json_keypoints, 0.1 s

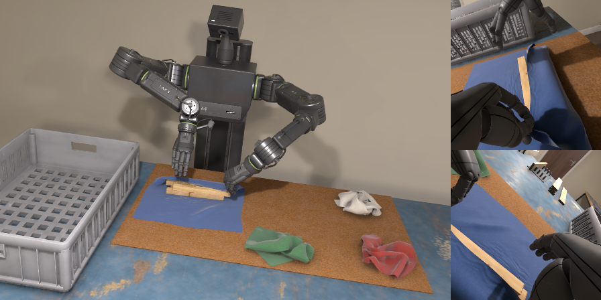R 524 -49 93, 0 0 -100, 100 3 0, 81, tips 13 -20 99, 18 98 99, 3 99 100, -10 99 97, -23 95 81. L 546 122 57, -38 0 -93, -28 95 12, 0, tips 15 -47 99, 17 -54 104, 4 -35 103, -11 -43 102, -23 -45 91. Base. Camera 1905 178 807, -91 -7 -41, -12 99 10
{"right": {"points": [523.7, -48.9, 213.4, 473.4, -50.7, 93.4, 573.9, -47.3, 93.3], "thumb": [13.2, -19.6, 98.6], "index": [17.9, 98.3, 98.9], "middle": [3.0, 99.0, 100.5], "ring": [-10.4, 99.1, 96.9], "little": [-23.5, 94.7, 80.8]}, "left": {"points": [591.0, 121.9, 167.8, 542.8, 131.7, 57.9, 548.5, 112.6, 55.6], "thumb": [15.2, -47.3, 99.5], "index": [17.5, -53.8, 104.4], "middle": [3.9, -35.0, 103.1], "ring": [-10.5, -43.2, 101.7], "little": [-22.9, -45.1, 91.4]}, "base": [0.0, 0.0, 0.000]}

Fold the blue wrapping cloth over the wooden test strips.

{"right": {"points": [523.5, -48.6, 210.0, 473.1, -50.3, 90.1, 573.6, -46.9, 89.9], "thumb": [13.1, -19.7, 98.6], "index": [17.9, 98.4, 99.4], "middle": [3.0, 99.2, 100.4], "ring": [-10.4, 98.7, 96.6], "little": [-24.0, 96.6, 79.8]}, "left": {"points": [591.0, 121.7, 167.8, 542.9, 131.5, 57.9, 548.5, 112.5, 55.6], "thumb": [15.4, -53.8, 95.8], "index": [16.7, -46.7, 102.3], "middle": [4.0, -34.0, 102.6], "ring": [-10.5, -44.0, 101.8], "little": [-22.8, -45.0, 91.4]}}
